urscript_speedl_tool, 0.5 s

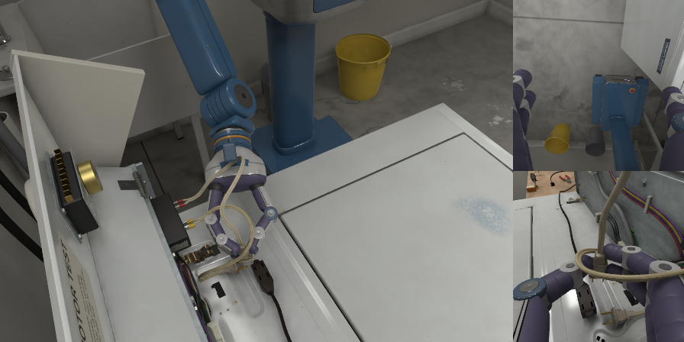R -65 535 357, 9 34 -94, -99 -3 -11, 8, tips 0 -13 144, 12 12 146, -12 13 146. L 584 429 741, 1 100 0, -90 1 -44, 126, tips 0 75 145, 12 -74 147, -12 -74 147. Camera 628, -6 73 68, 100 9 0

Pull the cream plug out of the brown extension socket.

speedl(in_tool([-0.031, 0.009, -0.048, -0.51, -0.41, 0.31]), a=5) # right
rq_move(255) # right
set_thumb([0.000, 0.000, 0.000]) # right
set_index([0.000, 0.000, 0.000]) # right
set_middle([0.000, 0.000, 0.000]) # right
speedl(in_tool([0.000, 0.000, 0.000, 0.00, 0.00, 0.00]), a=5) # left
rq_move(0) # left
set_thumb([0.000, 0.000, 0.000]) # left
set_index([0.000, 0.000, 0.000]) # left
set_middle([0.000, 0.000, 0.000]) # left
